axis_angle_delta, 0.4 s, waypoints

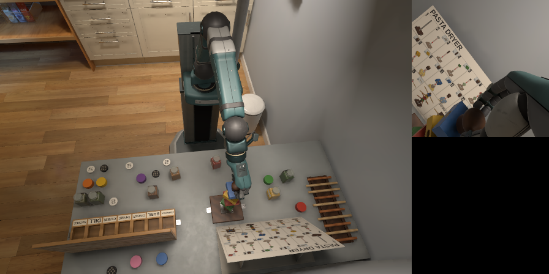R 662 49 352, 1 -8 -100, 99 17 0, 37, tips 16 18 125, 21 71 126, 4 69 126. Base. Camera 896 -115 1115, -50 9 -86, 11 99 3

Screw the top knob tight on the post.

position: 0.0 0.0 -0.1; rotation: 0.82 -0.06 0.57 0.2; gripper: 5.0; thumb: -0.1 -0.4 0.0; index: 0.0 0.8 -0.1; middle: 0.0 0.9 -0.1
base: 0.0 0.0 -0.1
